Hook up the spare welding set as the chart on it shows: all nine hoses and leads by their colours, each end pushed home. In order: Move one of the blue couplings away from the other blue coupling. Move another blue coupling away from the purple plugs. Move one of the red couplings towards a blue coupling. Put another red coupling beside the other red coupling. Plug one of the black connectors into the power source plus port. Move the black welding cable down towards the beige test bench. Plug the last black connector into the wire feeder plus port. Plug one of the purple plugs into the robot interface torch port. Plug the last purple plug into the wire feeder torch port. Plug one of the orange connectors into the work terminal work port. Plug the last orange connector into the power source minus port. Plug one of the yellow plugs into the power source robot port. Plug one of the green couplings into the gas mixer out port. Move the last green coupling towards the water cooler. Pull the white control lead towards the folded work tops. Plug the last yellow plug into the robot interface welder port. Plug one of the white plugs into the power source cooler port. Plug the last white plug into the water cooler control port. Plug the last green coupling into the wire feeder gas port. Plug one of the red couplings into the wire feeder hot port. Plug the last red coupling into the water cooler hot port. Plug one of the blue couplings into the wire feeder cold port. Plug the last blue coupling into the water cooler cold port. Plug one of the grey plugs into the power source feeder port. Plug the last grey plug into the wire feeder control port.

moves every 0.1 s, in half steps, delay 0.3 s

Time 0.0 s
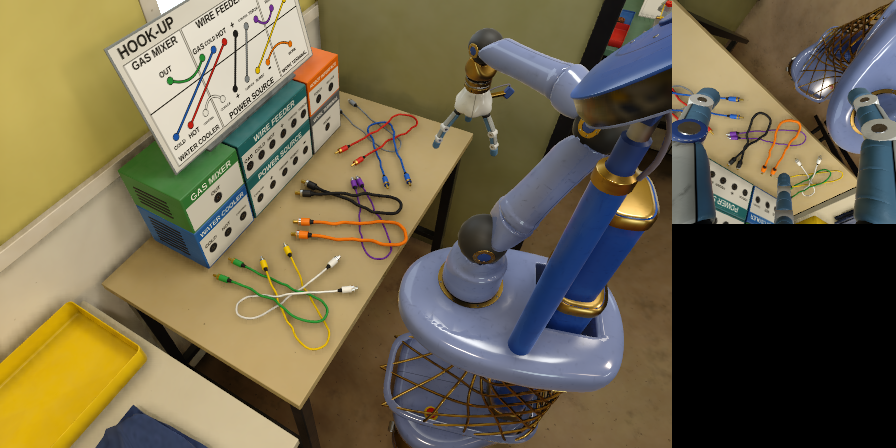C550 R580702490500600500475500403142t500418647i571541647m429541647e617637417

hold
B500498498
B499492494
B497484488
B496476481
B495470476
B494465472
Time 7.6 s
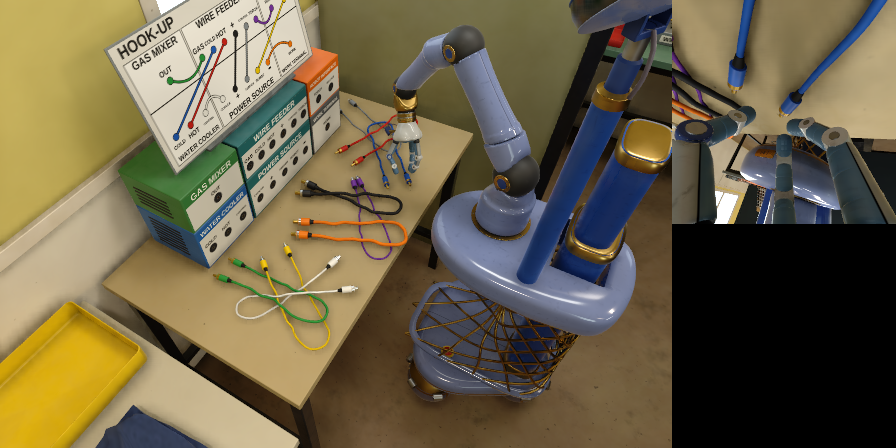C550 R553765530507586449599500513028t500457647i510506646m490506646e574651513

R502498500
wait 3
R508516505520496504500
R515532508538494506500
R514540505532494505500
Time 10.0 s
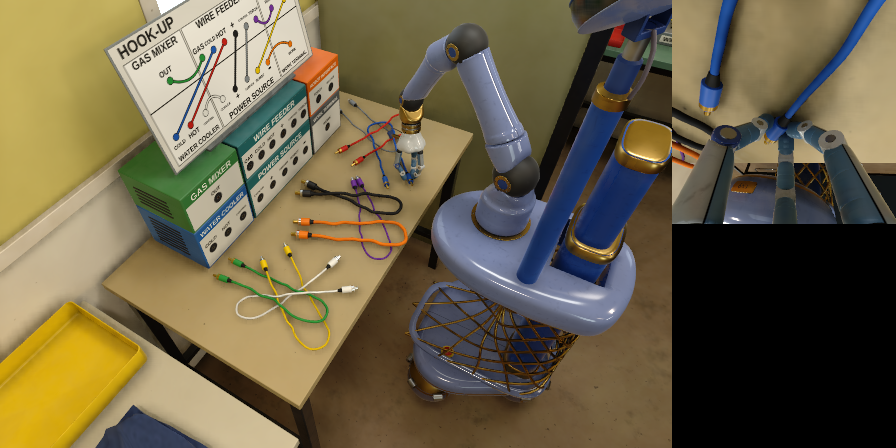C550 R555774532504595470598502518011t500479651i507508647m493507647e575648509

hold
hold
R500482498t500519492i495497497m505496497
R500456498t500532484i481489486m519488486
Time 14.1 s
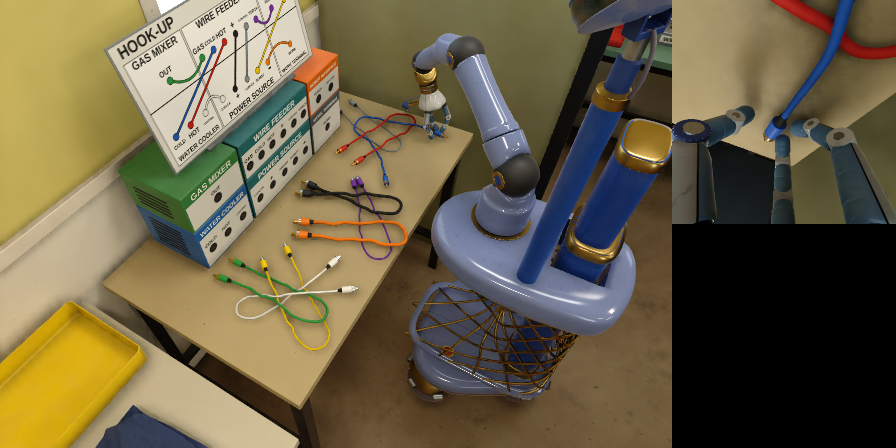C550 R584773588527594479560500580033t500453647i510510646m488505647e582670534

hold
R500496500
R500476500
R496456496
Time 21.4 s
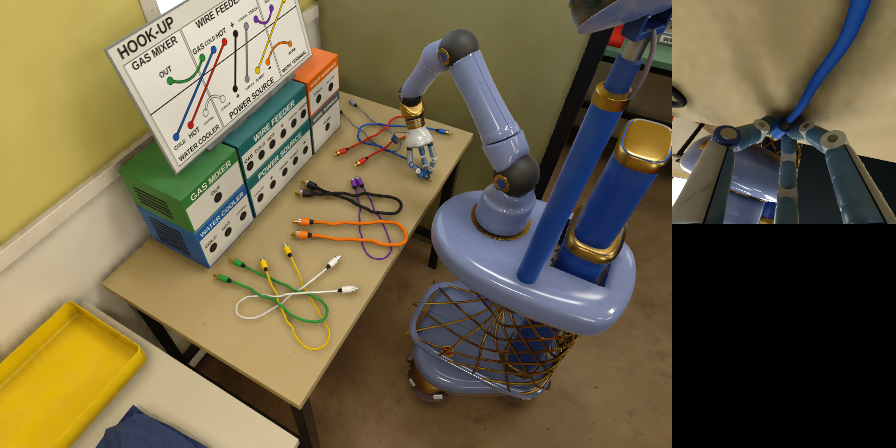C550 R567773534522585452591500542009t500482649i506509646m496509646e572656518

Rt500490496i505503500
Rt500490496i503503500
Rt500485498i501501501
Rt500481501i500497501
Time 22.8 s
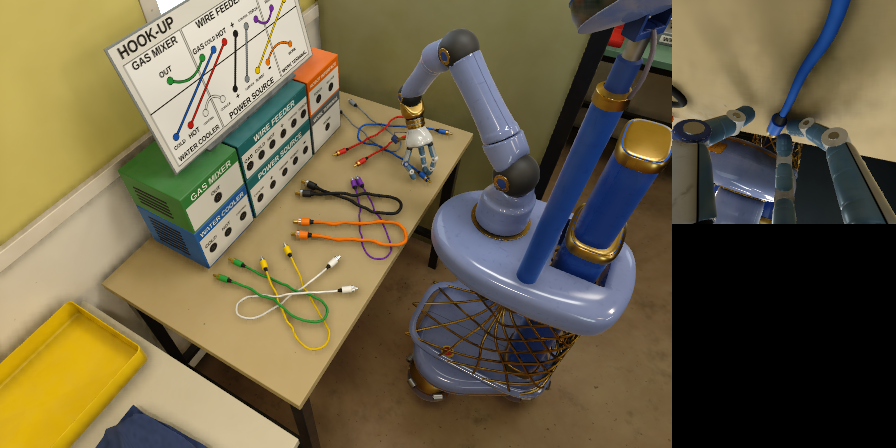C550 R567773534522585452591500542028t500456646i510506647m490506646e573656517

R477482504500448498500e485498486
R477494504498438498500
R476500503500432500500
R476500503500432500500
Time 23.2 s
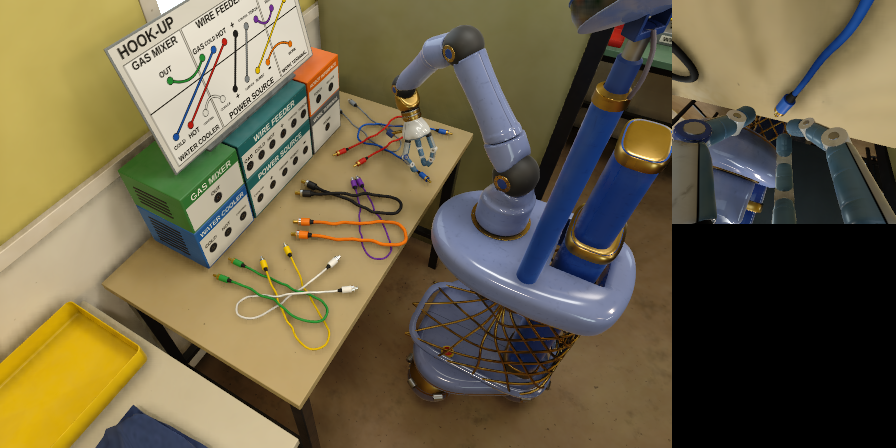C550 R565764535528586457584500555028t500457646i510506647m490506646e574651512

R476500502500432500500
R476500502500432500500
R478498502502432500500
R478498502502432500500
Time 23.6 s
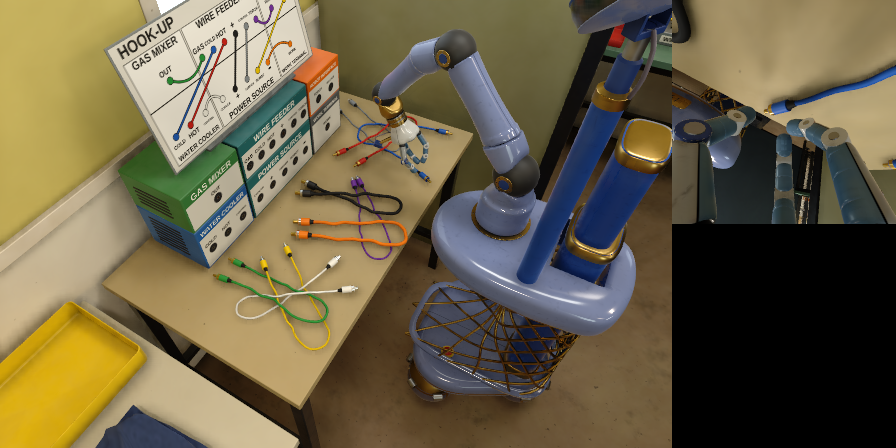C550 R560763537547585478542500591028t500457646i510506647m490506646e568652508

R477498504500432500500
R477498504500432500500
R478498502500434500500
R480498502500434500500
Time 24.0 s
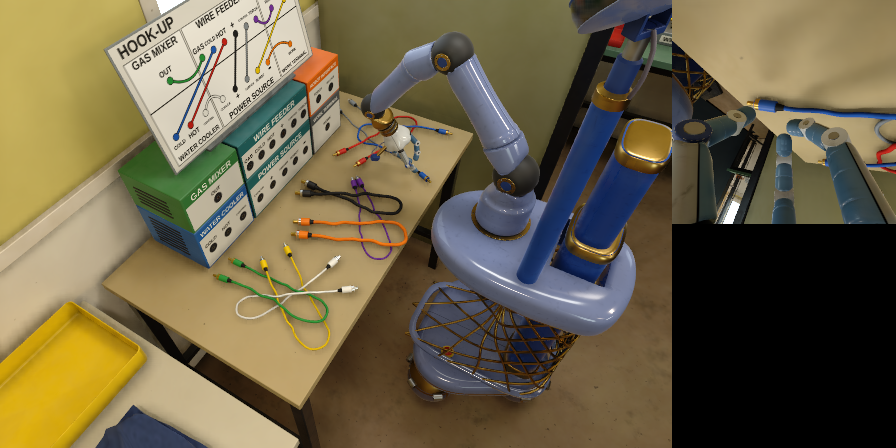C550 R556763538552585501498500600028t500457646i510506647m490506646e565650502

R480500502500432500500
R480500502502432502500
R481498504502434502500
R481498504500432500500e526480485
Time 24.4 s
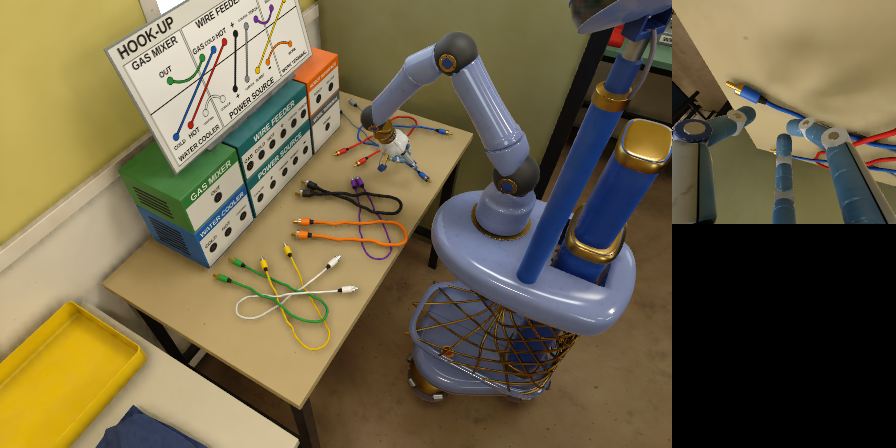C550 R550763539543585529443501582028t500457646i510506647m490506646e566646496

R481498504500432500500
R481498506500434502500
R481498506500432502500
R483498506500432500500
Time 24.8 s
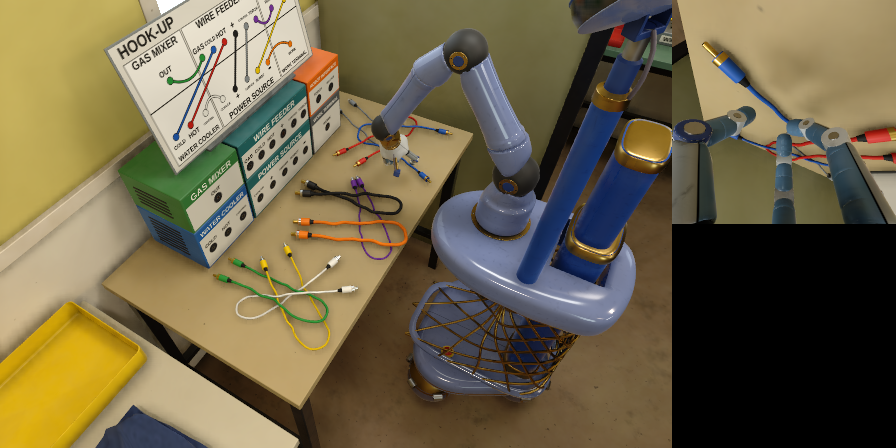C550 R545763541523585547410500543028t500457646i510506647m490506646e570642491

R481498506500434500500
R481498508500434502500
R481498508500432502500
R483498508500432500500
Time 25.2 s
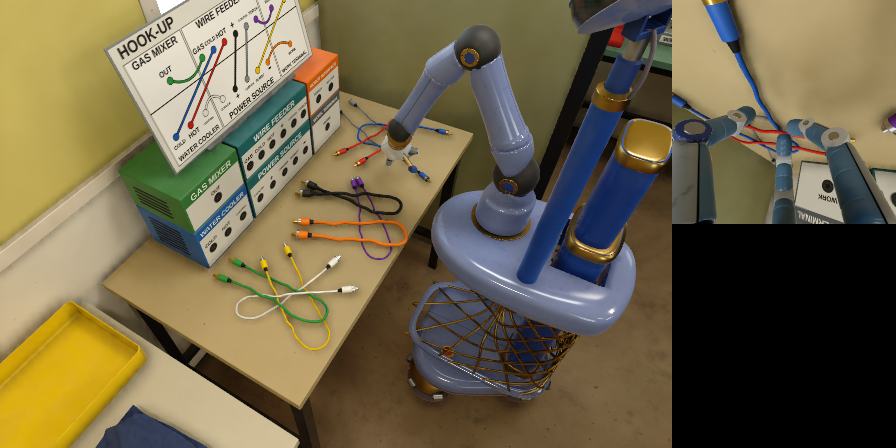C550 R541763542500586552400500500028t500457646i510506647m490506646e575639488

R483496508500432500500
R481498510500432502500e573506574
R479496512500432502500e583516587
R478494514500432502500e586524585
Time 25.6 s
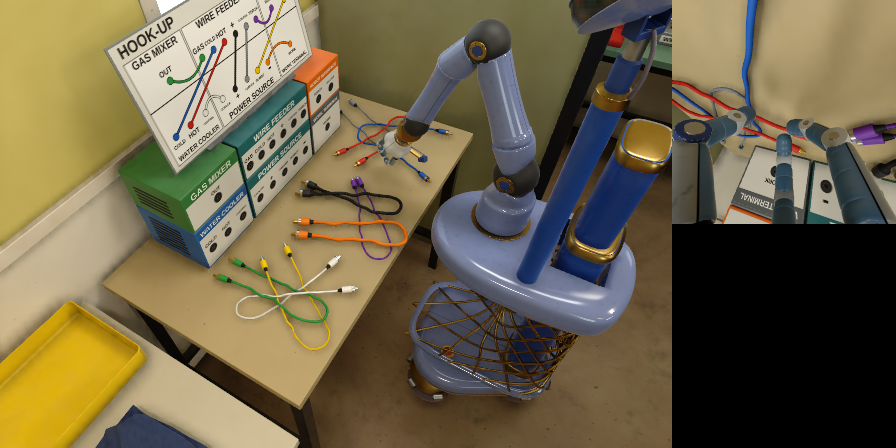C550 R535763544472586543416501445028t500457646i510506647m490506646e581637491

R476494516500432504500
R476496516500432504500
R478496516500432504500
R476496516498432504500e519536548
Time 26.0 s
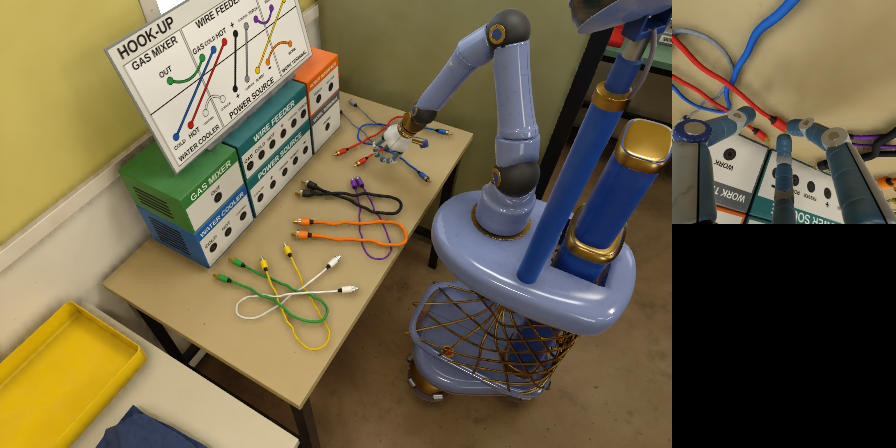C550 R531763544456587524455501411028t500457646i510506647m490506646e596640507

R474498515498434502500e492532539
R473498511500434502500e474530534
R475498511500432502500e461530528
R477498512500434502500e449532525
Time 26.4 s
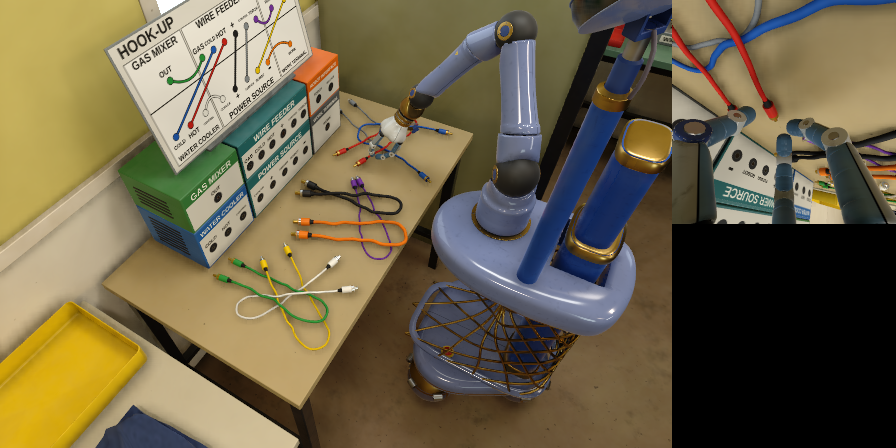C550 R526762546449586497505500400028t500457646i510506647m490506646e605647519

R479500510500442500500e446528519
R483500506500454500500e451524511
R490500503500474500500e469514505
hold
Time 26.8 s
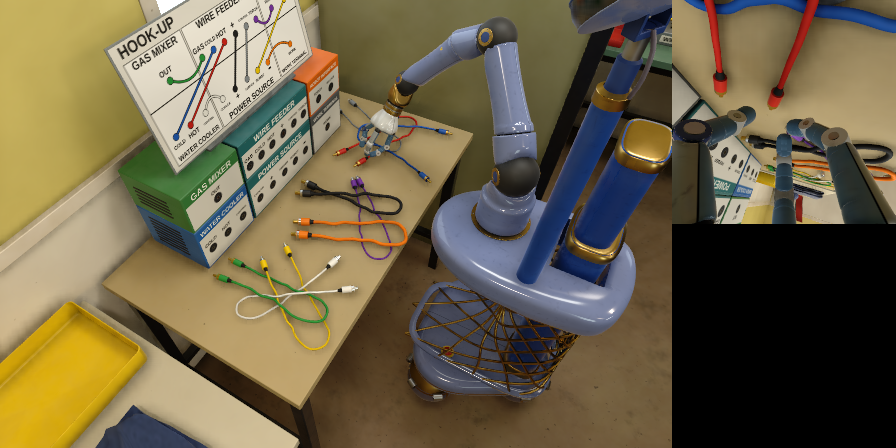C550 R521762548456586473552500415028t500457646i510506647m490506646e597654525

R500498500
R500498500500500500500
hold
R500504500500502500500
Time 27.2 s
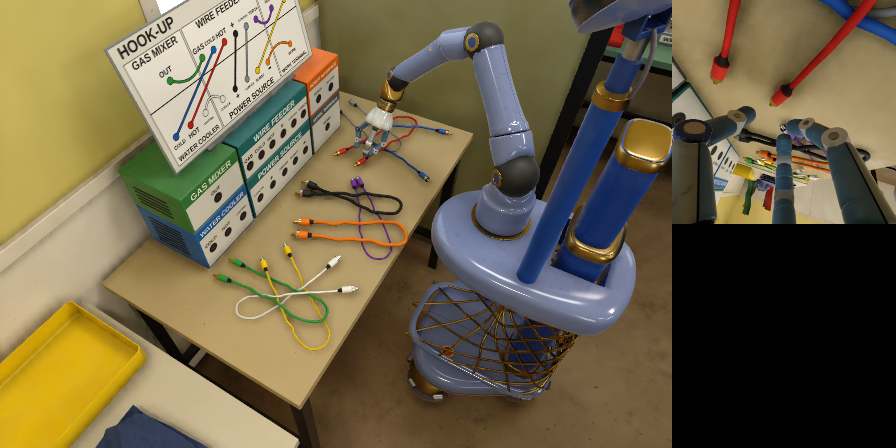C550 R519762549461586466566500425028t500457646i510506647m490506646e590657527

R498526500502510496500e481500492
R496548500507516493500e463502488
R496554500507514493500e463508492
R502548500502508496500e470514499
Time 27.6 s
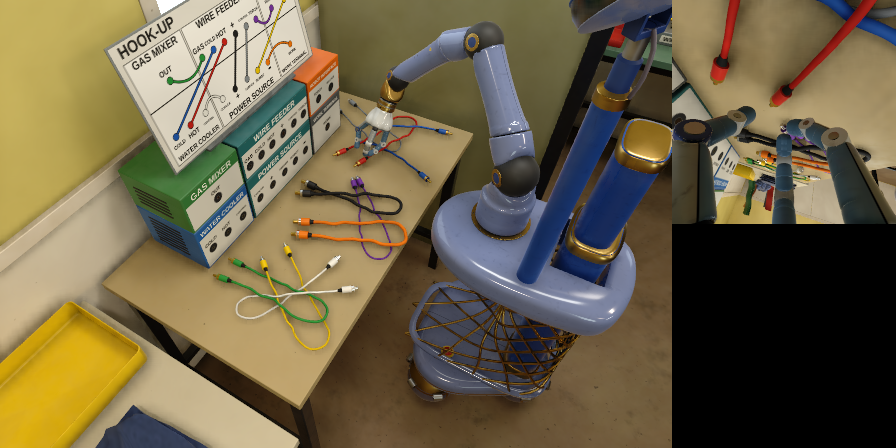C550 R519763549461586467565500424028t500457646i510506647m490506646e590657527

R502528500
hold
R500500500i502500500
Ri503500501
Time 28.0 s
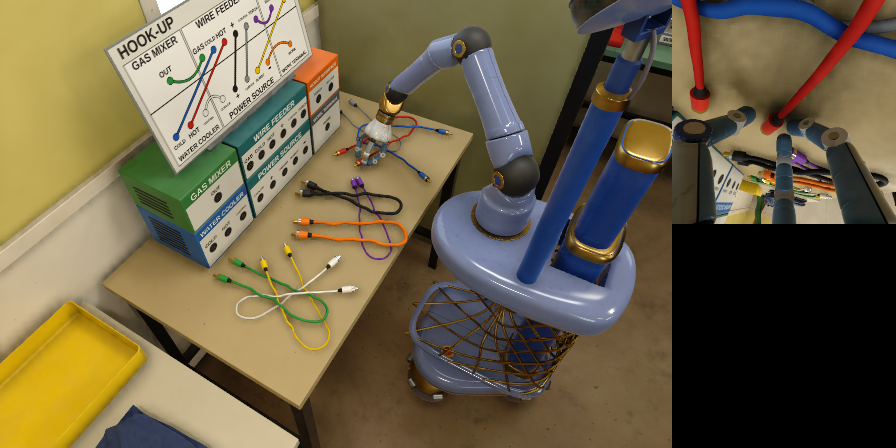C550 R519774549462588472558499419028t500457646i510506646m490506646e582659526

Ri504500502
Ri505500502
Rt500518501i502500501m504497499
Rt500515503
Rt500516501i494495498
Rt500519498i490493498
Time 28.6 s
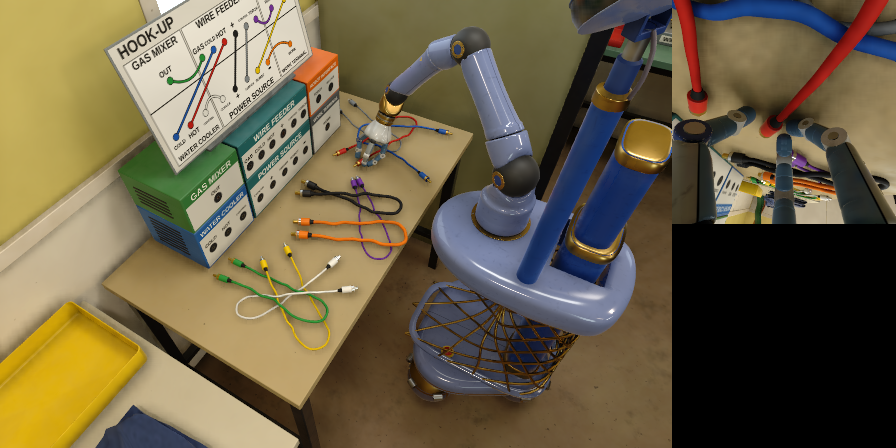C550 R519774549462588473558500419027t500458646i509506646m490506646e582660526

Rt500521496m502499500
Rt500522495i491494497m503498499
Rt500524492i492491494m506495497
Rt500524491i495488493m508491494
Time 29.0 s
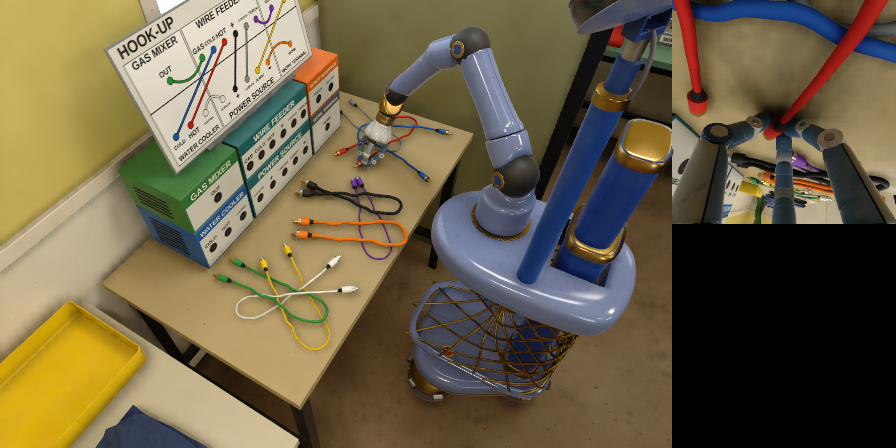C550 R519774549462588473558500418011t500476649i506505647m493505646e582660526

Ri499486494m511487491
Ri501482494m511484490
Ri499482492m511480488
hold
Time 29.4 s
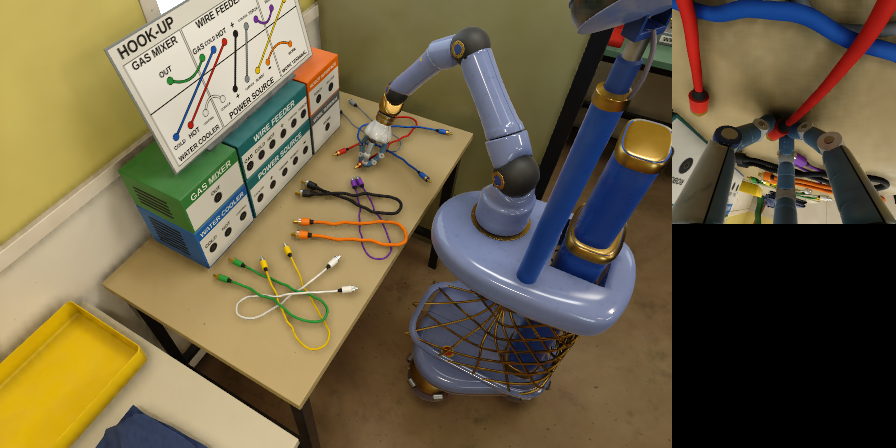C550 R519774549462588473558500418011t500481650i506509648m493508647e582659526

hold
hold
hold
R500476500i487492492m511489492e492482481
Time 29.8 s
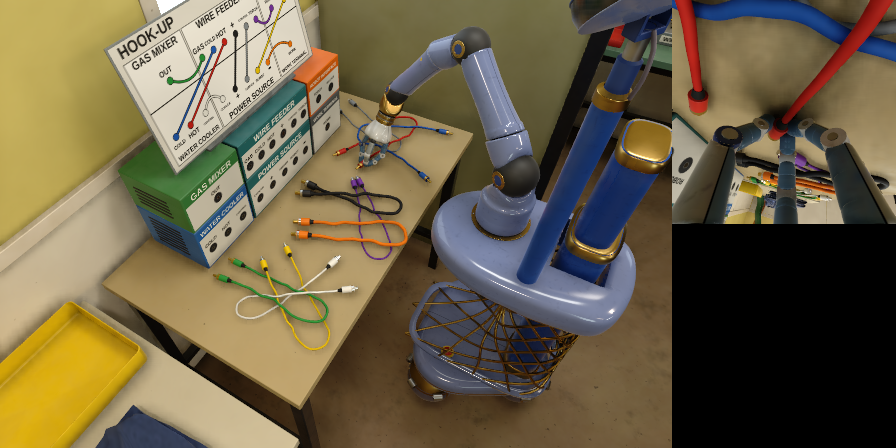C550 R519774549462588473558500418010t500480651i509506646m495508646e582659526

R500450500t500534480i474484479m523481479e484466460
R498436498t500539475i469481472m528478472e488464457
R498440500t500534479i473481476m525478476
R500464502t500536478i470478472m527475472
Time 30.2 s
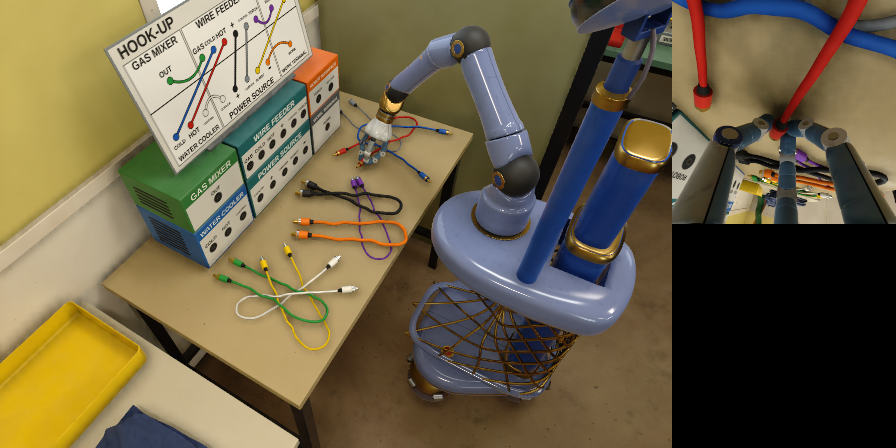C550 R519770549462588473558500418010t500480651i508507646m496509646e581658524

Rt500531482i475480478m522478479
R500498500
hold
R504500500500498500500
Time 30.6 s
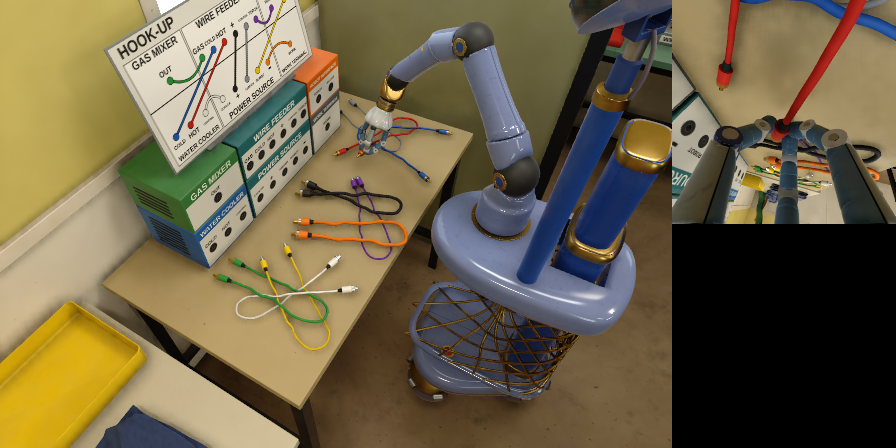C550 R519761549462588473558500418010t500482649i508508646m497510645e580652517

R523502508500484500500e496504504
R548502517500466502500e497512512
R574504524498448502500t500533481i473479476m523477477e498522522
R593506530496436502500t500535478i470477472m526475472e491530527
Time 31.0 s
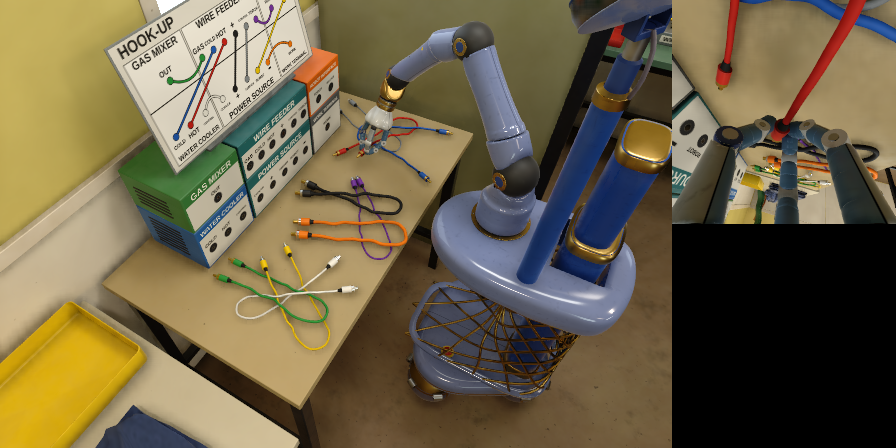C550 R519760549462588472558500419010t500482650i508508646m497510645e580652518

R601506533494430501500t500538475i468476467m529473468e481536528
R603506533494426501500t500539474i466475465m530473466e475540526
R605508533494426499500e471542523
R603508531494426499500i467475466e468542517
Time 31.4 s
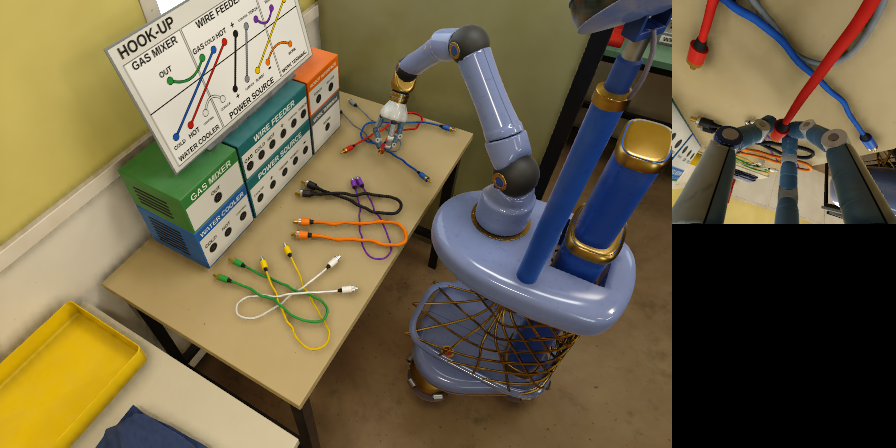C550 R534761553473587459583500444009t500482650i508508646m497509645e579656521

R603506531494426499500m530475467e467540513
R599506530494428497500e465536506
R592508528496434496500e466528500
R578512522496444496500e464526494
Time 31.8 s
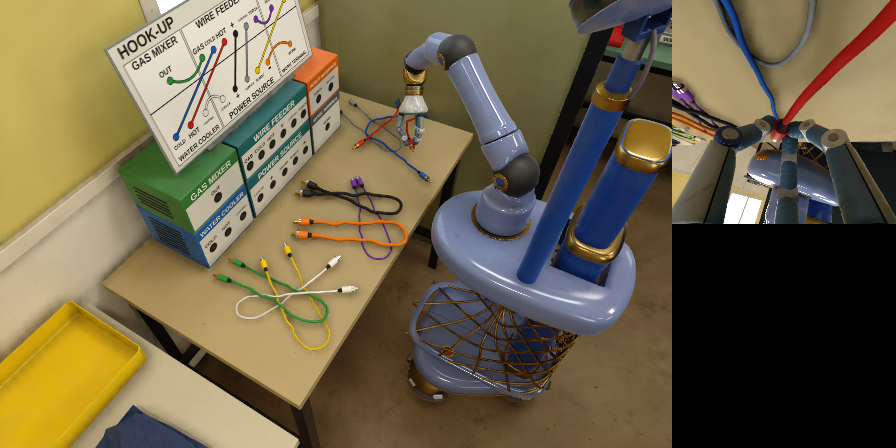C550 R558762560498585448600500496009t500482650i508508646m498509645e574664526

R549524513496464496500e464532496
R521536506498482498500e468534499
R508544503t500537476i469476469m528476470e470536499
R502540500502498498500t500532482i475479477m523479478e474534501
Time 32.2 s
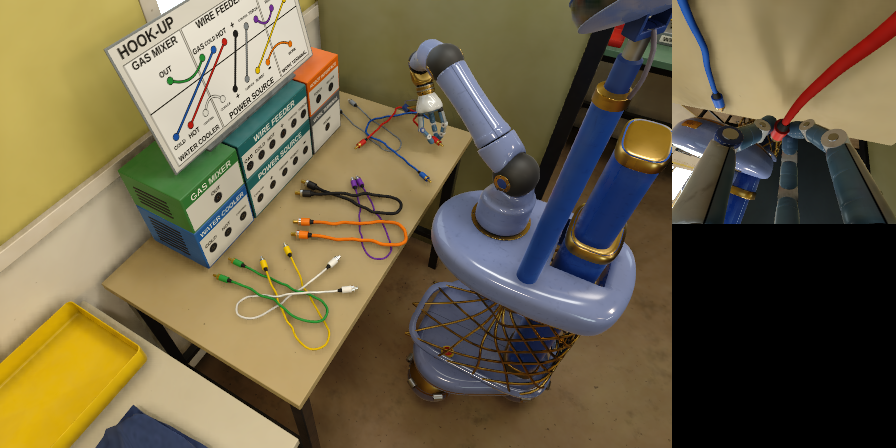C550 R578764566524583450591500543009t500482649i508508646m498509645e567671527

R500524500t500531482i476479478m522479479e484520498
R500508500i475479477
hold
hold
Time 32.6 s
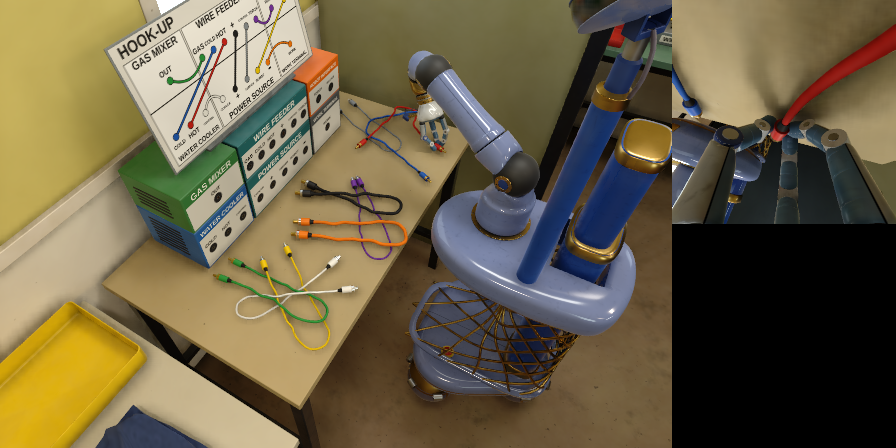C550 R581773566529582451587499550009t500482650i508508646m498509645e561678527

Rt500497497i503502500m495503500
Rt500490497i504502500m492505500
Rt500490497i505503500m492505500
Rt500489496m497502500
Rt500482499i500499501m500497501
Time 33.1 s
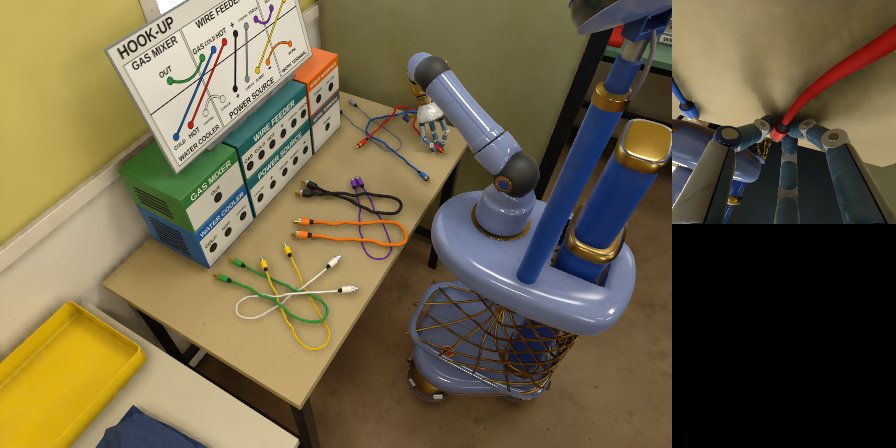C550 R581773567529583452587499550010t500481649i508507646m497509645e560679527

Rt500481501i498497501m502496501
Ri496495501
Ri495494500
Rt500499501i498498500m500498500
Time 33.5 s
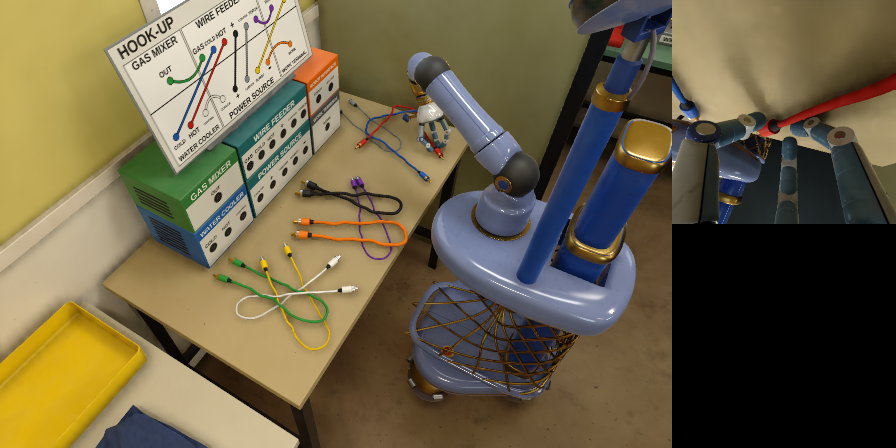C550 R581773567529583452587499550027t500466645i512510646m491513645e560679527

Rt500502500i501500500m499498500
Rt500503500m498497501
Rt500503500i502501500
R500496500t500502500
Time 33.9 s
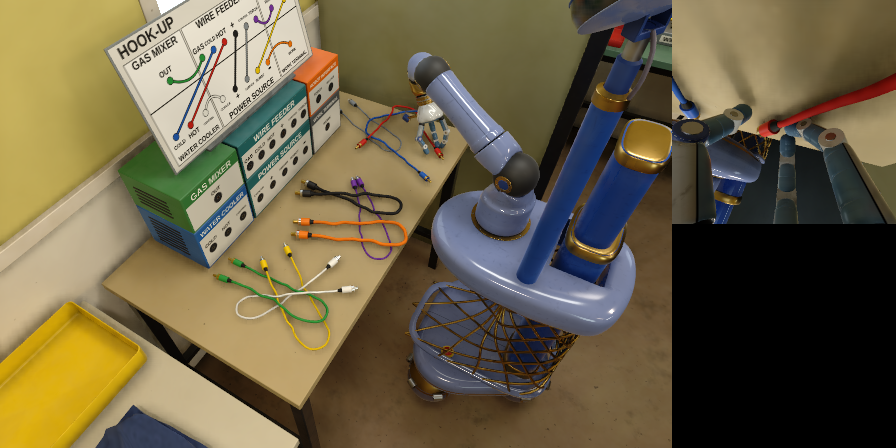C550 R581773567529583452587499550030t500453647i508505647m492510646e560679527

R500476500e489496489
R498456500500502500500e480496482
R478452502500512500500e481500486
R455462505500526500500e492506497
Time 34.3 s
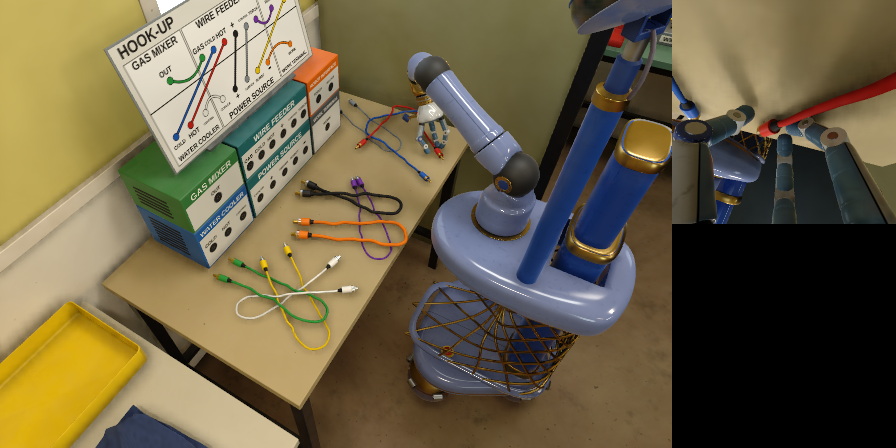C550 R581773567529583452587499550028t500456647i510506647m490507647e560679527

R435480507500538502500
R423492508500548502500
R417496509502552500500
R415498509502552502500
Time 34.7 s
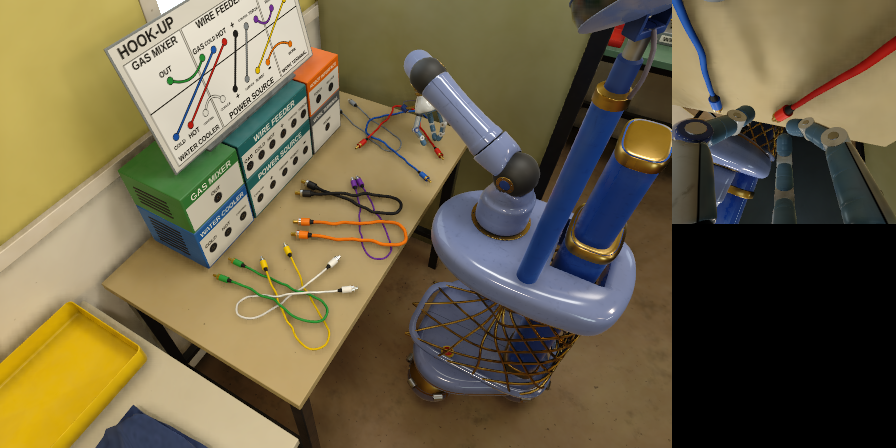C550 R576764567524583450591499541028t500456647i510506647m490506647e557679524

R415498507502552502500
R415498509502554502500
R413498509502554502500
R415498509502554502500
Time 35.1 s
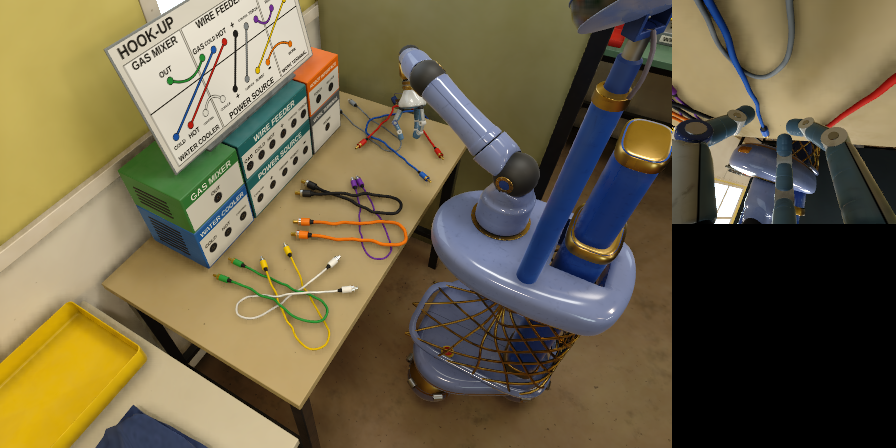C550 R558763569504584446600499506028t500456647i510506647m490506647e558682526

R415498507502554500500
R415496507502552500500
R425498506502546500500
R439498506502538502500
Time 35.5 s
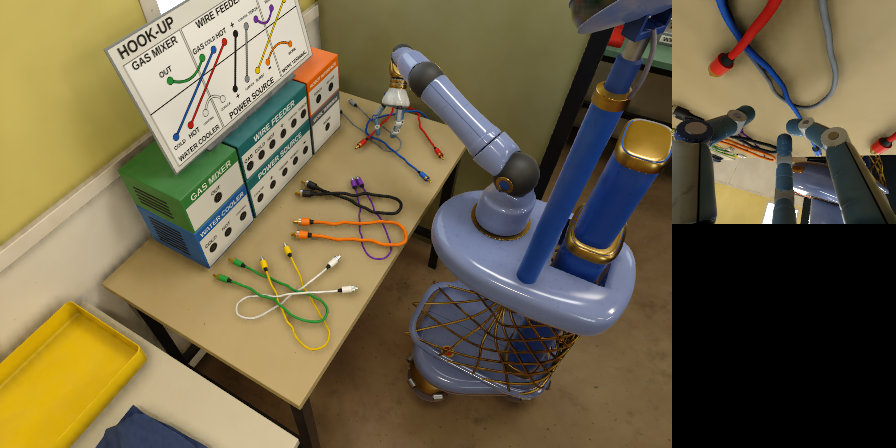C550 R539762571483585450595499468028t500456647i510506647m490506647e557683526

R464500502502522502500
R488500501
hold
hold
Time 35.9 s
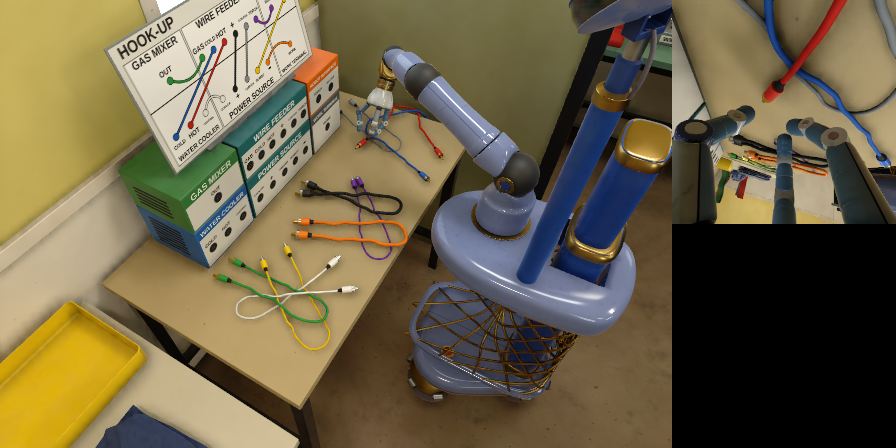C550 R522762573468585459579499438028t500456647i510506647m490506647e554681523

R498514500511504491500
R498528500522508480500
R498534500529508475500
R498538502527508475500
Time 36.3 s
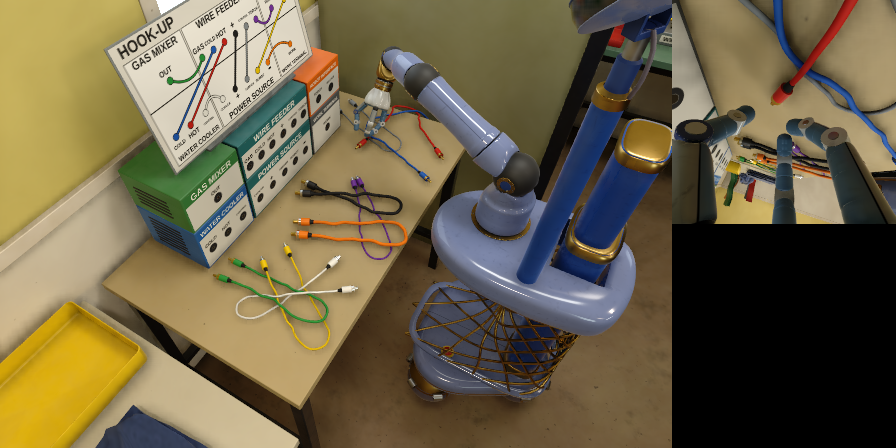C550 R521762573467586461576500435028t500456647i510506647m490506647e553681522

R498538500518506484500
R500536500509502493500
R500522500
hold
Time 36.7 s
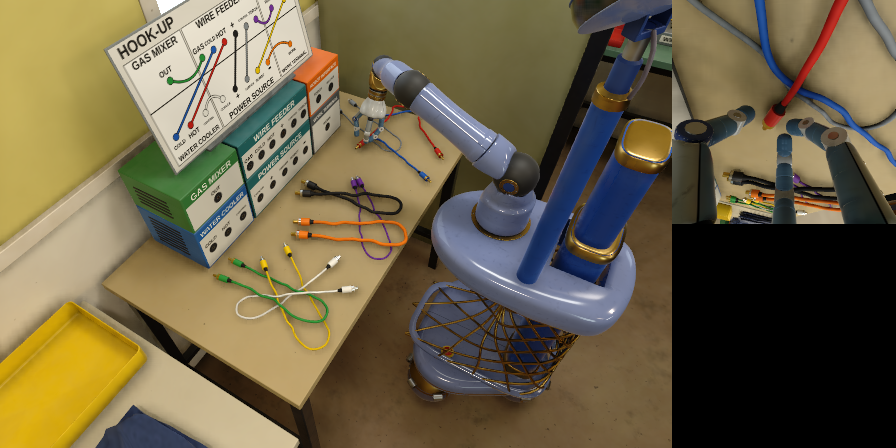C550 R520769574479595478573500431028t500456647i510506647m490506647e546680513

hold
Ri501501501
Rt500511500m504497499
Rt500514503i501500500
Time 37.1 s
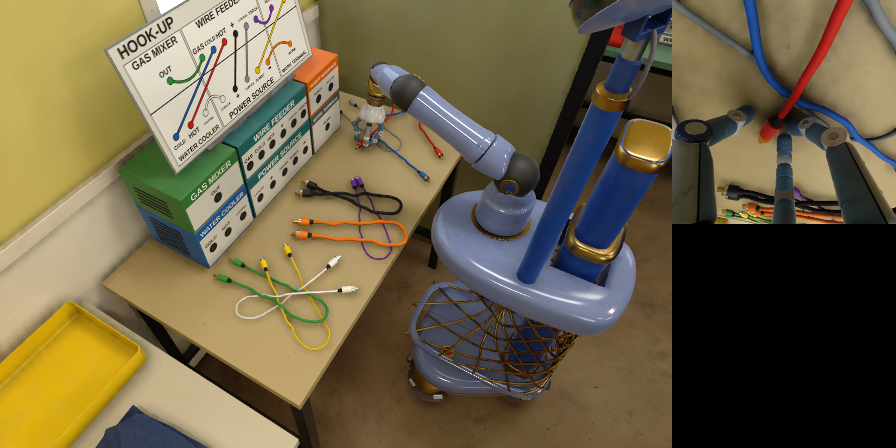C550 R520774574482597481572500431028t500456647i510506646m490506647e544682511

Rt500517501i495497498
Rt500519499i491495497
Rt500522496i493496498m501499499
Rt500522495i497498499m502499499
Rt500522494i497495498m504496497
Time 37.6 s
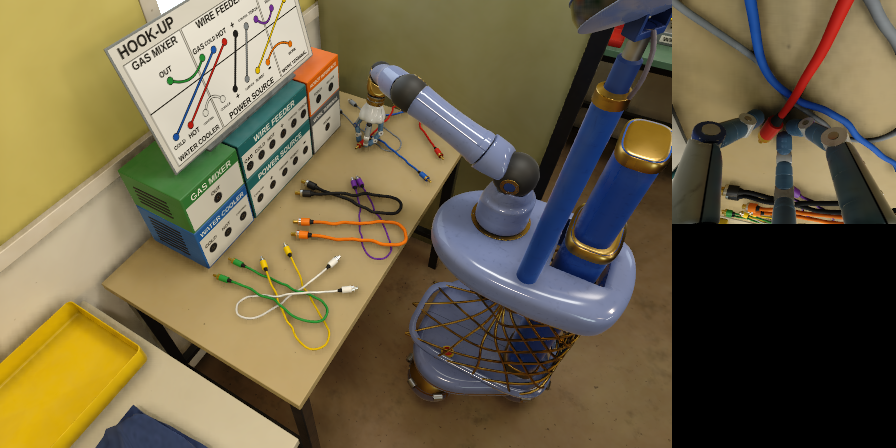C550 R520774574482597482572500431019t500467649i510506646m493504646e544682511

Rt500523492i496491496m506491495
Ri495485494m507486493
Ri494480491m508481490
Ri492478489m510478488
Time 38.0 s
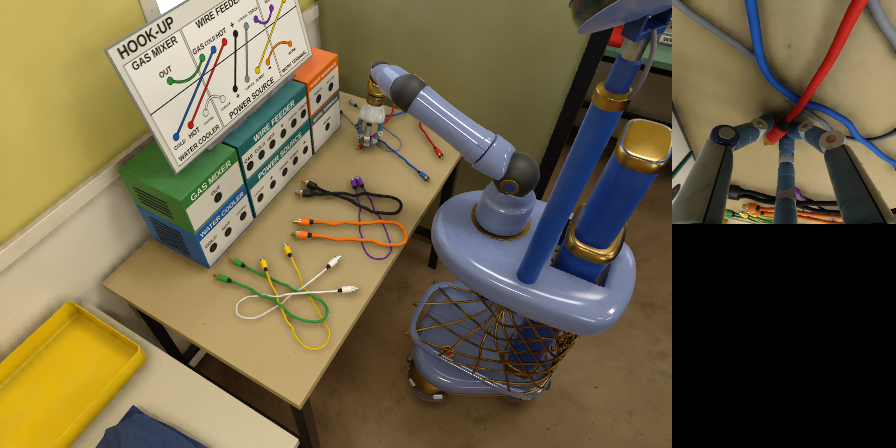C550 R520774574482597482572501431011t500479649i506508647m493508647e544682511

Ri490478488m510478488
hold
hold
R500478502t500516493i497497498m503497498
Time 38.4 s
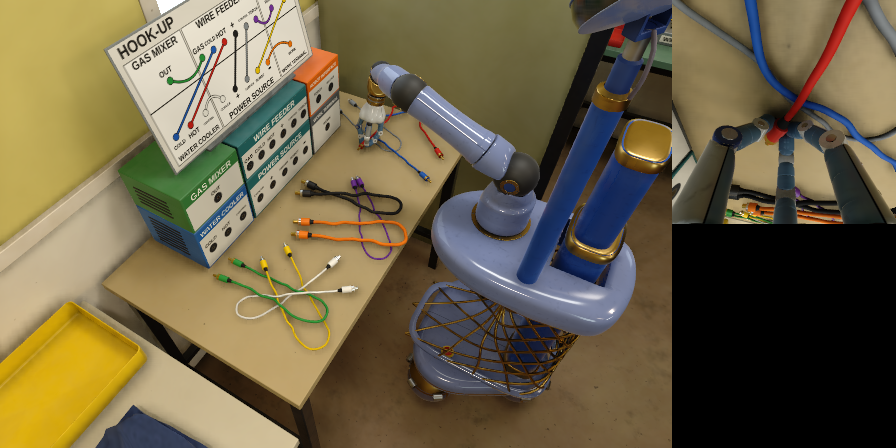C550 R520773574482597482572501431010t500480650i507507647m493507646e544682511

R500452502t500527487i485491490m515491490
R500438500t500538478i474485478m526485478
R500440498t500540475i469478469m531478470
R500462500t500539475i469476468m531477468
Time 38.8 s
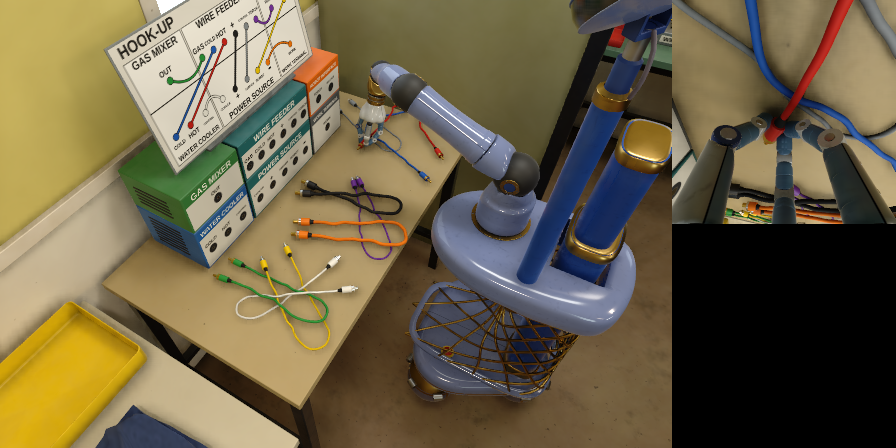C550 R521773574482597482572500431009t500477651i506504646m494504646e544681511

Ri468476467m531476468
Rt500539474m531476467
Rt500540474i468476466
Rt500541473m532476466
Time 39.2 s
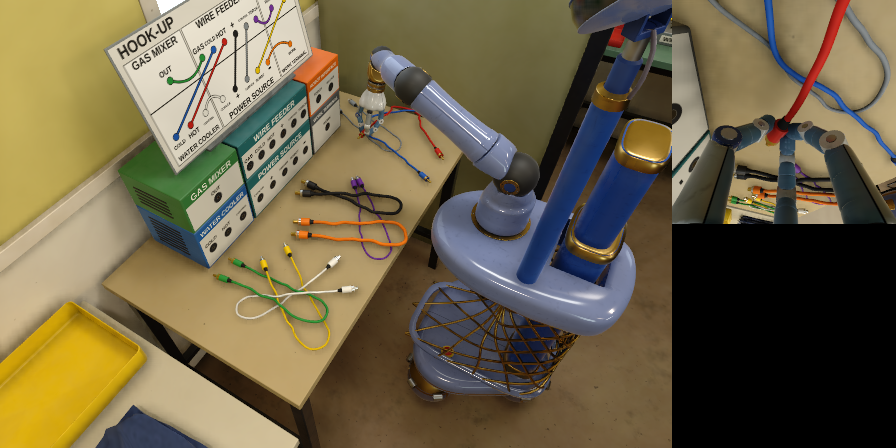C550 R520760574482597482572500431009t500481650i505507646m495508645e546675509

R502498496
R511494473
R524490446t500540473
R539486418500496500500
